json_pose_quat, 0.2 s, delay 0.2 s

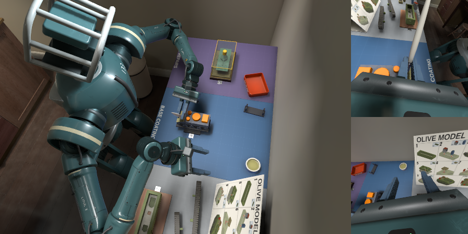R 458 -172 1070, 74 19 -64, 24 -97 -1, 60. L 308 61 924, -14 -82 -55, -98 18 -1, 10. Base. Camera 499 -440 1849, -20 46 -87, 97 24 -9
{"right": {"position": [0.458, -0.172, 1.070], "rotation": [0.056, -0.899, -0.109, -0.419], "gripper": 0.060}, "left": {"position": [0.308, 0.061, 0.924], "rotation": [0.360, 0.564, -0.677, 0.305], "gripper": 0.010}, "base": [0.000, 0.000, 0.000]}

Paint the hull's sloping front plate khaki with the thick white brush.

{"left": {"position": [0.310, 0.072, 0.922], "rotation": [0.356, 0.566, -0.678, 0.304], "gripper": 0.000}}
